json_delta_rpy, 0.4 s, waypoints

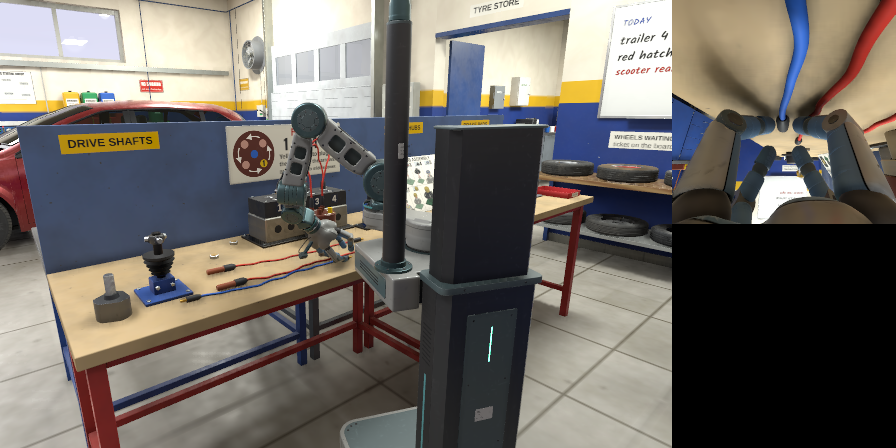R 398 153 35, 27 -68 -68, 84 -18 52, 38, tips 0 -28 158, 28 0 157, 0 28 158, -28 0 157. Base. Camera -920 536 500, 93 -25 -26, -27 -96 -1

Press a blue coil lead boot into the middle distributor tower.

{"arm": {"position": {"x": -0.4, "y": -0.1, "z": -9.4}, "rotation": {"roll": 0.1, "pitch": 0.0, "yaw": 0.0}, "grip": 0.15, "thumb": {"thumb_x": 0.0, "thumb_y": 5.7, "thumb_z": -0.1}, "index": {"index_x": -5.0, "index_y": 0.0, "index_z": 0.0}, "middle": {"middle_x": 0.0, "middle_y": -8.0, "middle_z": 0.1}, "ring": {"ring_x": 6.4, "ring_y": 0.0, "ring_z": 1.0}}}
